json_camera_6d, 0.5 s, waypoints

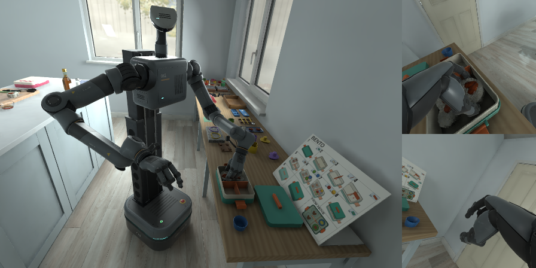R -94 180 657, 49 87 3, 57 -29 -77, 22, tips 17 20 124, 26 74 125, 6 44 75, -13 40 67. L 133 218 989, -40 77 49, 8 -50 86, 42, tips 16 -7 123, 27 -86 125, 6 -44 69, -13 -41 61. Base. Camera 669, 8 -88 -46
{"right": {"position": [-0.094, 0.180, 0.657], "rotation": [0.663, -0.391, 0.639, 0.569, -0.291, -0.769], "gripper": 0.022, "thumb": [0.017, 0.020, 0.124], "index": [0.026, 0.074, 0.125], "middle": [0.006, 0.044, 0.075], "ring": [-0.013, 0.040, 0.067]}, "left": {"position": [0.133, 0.218, 0.989], "rotation": [-0.911, -0.385, -0.145, 0.075, -0.502, 0.861], "gripper": 0.042, "thumb": [0.016, -0.007, 0.123], "index": [0.027, -0.086, 0.125], "middle": [0.006, -0.044, 0.069], "ring": [-0.013, -0.041, 0.061]}, "base": [0.000, 0.000, 0.000]}

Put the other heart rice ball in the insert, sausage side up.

{"right": {"position": [-0.094, 0.180, 0.658], "rotation": [0.663, -0.391, 0.639, 0.569, -0.291, -0.769], "gripper": 0.022, "thumb": [0.017, 0.020, 0.124], "index": [0.026, 0.073, 0.125], "middle": [0.006, 0.044, 0.074], "ring": [-0.013, 0.040, 0.067]}, "left": {"position": [0.134, 0.220, 0.989], "rotation": [-0.912, -0.384, -0.146, 0.073, -0.501, 0.862], "gripper": 0.049, "thumb": [0.016, -0.002, 0.123], "index": [0.027, -0.091, 0.125], "middle": [0.006, -0.044, 0.075], "ring": [-0.013, -0.040, 0.066]}, "base": [0.000, 0.000, 0.000]}
